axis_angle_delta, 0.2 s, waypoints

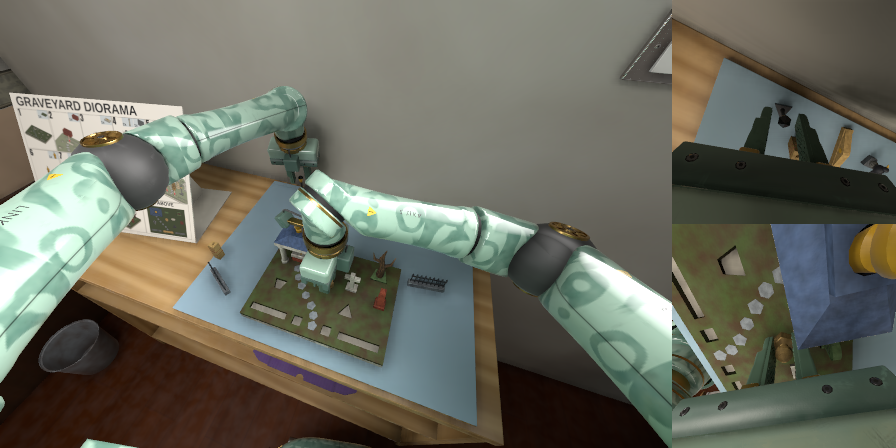R 424 57 841, 0 0 -100, 98 -21 0, 21. L 702 169 868, 22 0 -98, 3 -100 0, 31. Base. Camera 182 10 1282, 66 8 -74, 12 -99 0

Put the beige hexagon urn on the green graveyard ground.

right position: 0.0 -0.1 -0.1; rotation: -0.55 0.69 -0.48 0.1; gripper: 0.0
left position: 0.0 0.0 0.0
